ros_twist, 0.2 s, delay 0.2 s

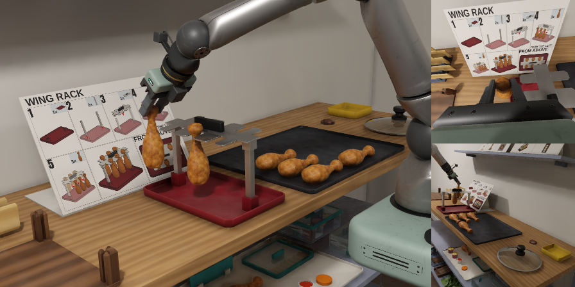R 531 391 242, 68 1 -73, 0 -100 -1, 33. Camera -421 1143 514, 68 -68 -29, -71 -70 -3

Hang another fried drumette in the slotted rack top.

twist: {linear: {x: -0.001, y: -0.014, z: -0.060}, angular: {x: 0.00, y: 0.00, z: 0.00}}
gripper: {position: 0.023}
